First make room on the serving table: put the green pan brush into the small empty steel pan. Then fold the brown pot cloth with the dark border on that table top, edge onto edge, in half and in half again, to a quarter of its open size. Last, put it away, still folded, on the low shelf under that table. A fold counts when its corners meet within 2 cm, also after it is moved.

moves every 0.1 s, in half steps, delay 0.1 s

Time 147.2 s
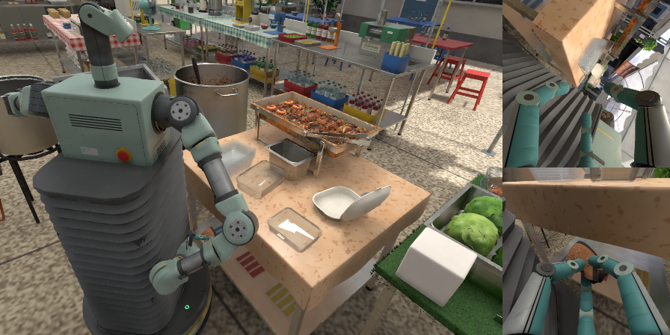C534 R470709435539528588573549452009t500490643i512505646m488507645e502651399 L380647552590531470541453578060t500538647i533481646m467481646e281619518

R498530499e499536504 L501528498e500528503
R500540497e499544502 L500540500e500542500
R500550497e497552500 L498550499e502550501
R501560498e494556501 L500560497e502556501
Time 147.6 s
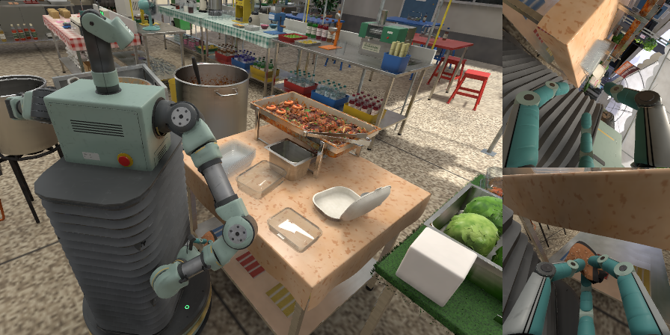C534 R470715435539528588573549452009t500490643i512505646m488507645e502656399 L381653552590531470541453578060t500538647i533481646m467481646e281623518

R500560500e494556501 L500558497e502556501
R500556500e497554500 L501554498e502554501
R500552500e500552500 L501550498e502552501
R501552498e500552500 L501550498e502552501
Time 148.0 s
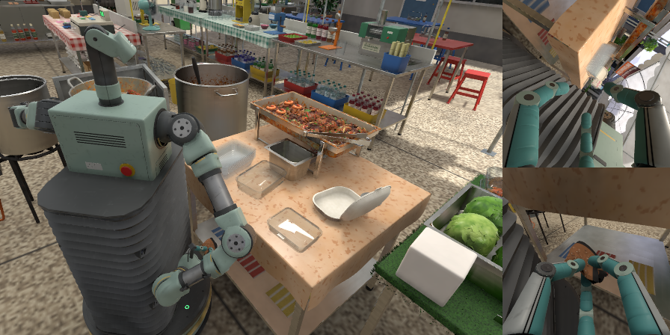C534 R470725435539528588573549452009t500490644i512505646m488507645e501666400 L380663552590531470541453578060t500538647i533481646m467481646e281633518

R501548498e500552500 L501548498e502552501
R500550497e500552500 L501548498e502552501
R498548499e500552500 L501548498e500552500
R500548500e501552498 L500546497e500550500
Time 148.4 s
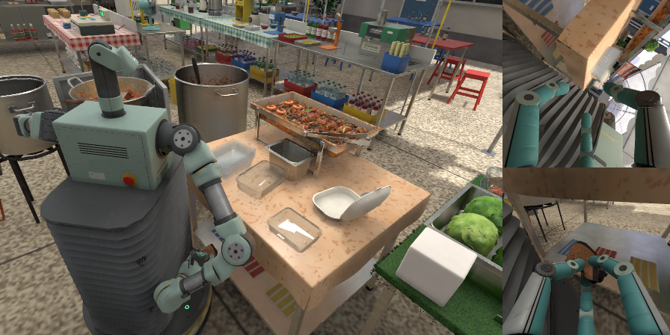C534 R470734435539528588573549452009t500490644i512505646m488507645e501675400 L381672552590531470541453578060t500538647i533481646m467481646e281642518

R500550500e501552498 L500548497e500552500
R501552498e500554500 L498550499e500554500
R501550498e500554500 L500550500e502554501
R501550498e500554500 L500550500e502554501
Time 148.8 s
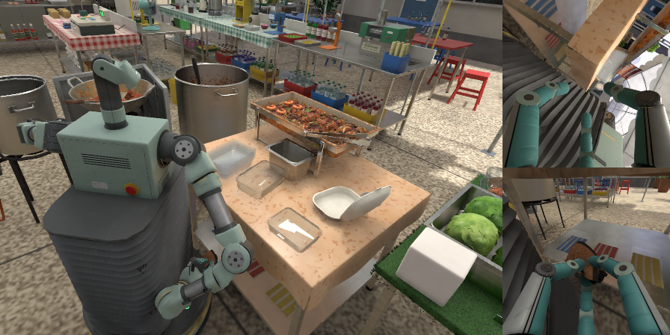C534 R470743435539528588573549452009t500490644i512505646m488507645e501684399 L380681552590531470541453578060t500538647i533481646m467481646e281651518

R500552500e500554500 L501550498e502554501
R500552500e500554500 L501550498e502554501
R500550500e500552500 L501550498e500552500
R501550498e498552499 L501550498e502552501
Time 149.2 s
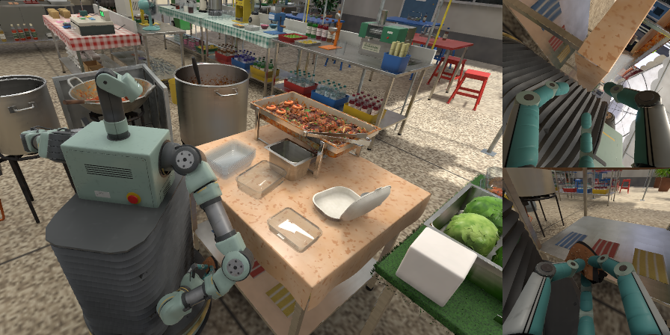C534 R470752435539528588573549452009t500490644i512505646m488507645e501693400 L380690552590531470541453578060t500538647i533481646m467481646e281660518

R501550498e498552499 L501550498e500550500
R500550497e500552500 L500548497e500550500
R498548499e500552500 L500546497e500550500
R500548500e500550500 L500546497e500550500
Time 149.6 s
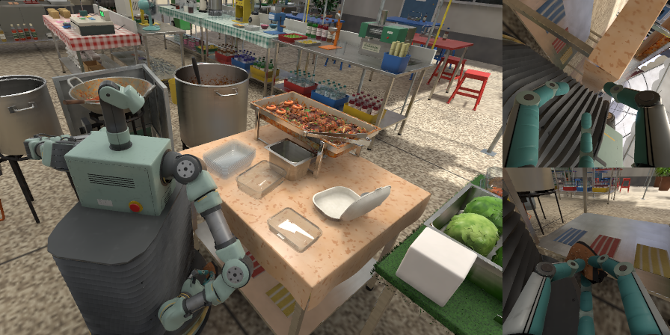C534 R470761435539528588573549452009t500490644i512505646m488507645e501702399 L380699552590531470541453578060t500538647i533481646m467481646e281669518

R500544500e503548500 L500542500e500548500
R501534498e506544499 L500534500e499544502
R501522498e506532499 L500522500e499530502
R501512498
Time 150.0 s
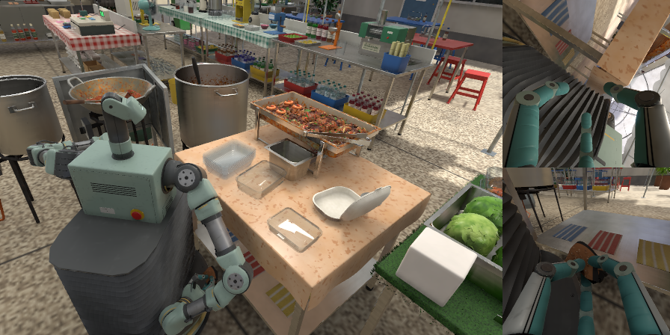C534 R470768435539528588573549452009t500490644i512505646m488507645e502710399 L380707552590531470541453578060t500538647i533481646m467481646e281677518

hold
hold
hold
hold
R511508498500502500500
